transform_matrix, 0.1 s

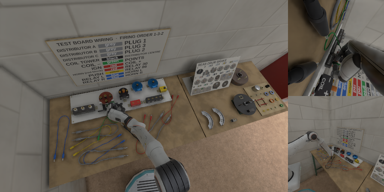R 833 328 56, 94 11 -32, -10 99 4, 7, tips 24 46 155, 25 87 157, 9 61 103, -14 58 91, -30 56 83. Base. Camera 445 240 989, 43 -14 -89, -9 -99 11
matrix: -0.322 -0.101 0.941 0.833 0.005 0.994 0.109 0.328 -0.947 0.040 -0.320 0.056; gripper: 0.007; thumb: 0.024 0.046 0.155; index: 0.025 0.087 0.157; middle: 0.009 0.061 0.103; ring: -0.014 0.058 0.091; little: -0.030 0.056 0.083
base: 0.000 0.000 0.000

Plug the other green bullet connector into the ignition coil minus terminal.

matrix: -0.374 -0.099 0.922 0.828 0.001 0.994 0.107 0.329 -0.928 0.041 -0.371 0.057; middle: 0.009 0.062 0.104; ring: -0.014 0.058 0.093; little: -0.030 0.056 0.085
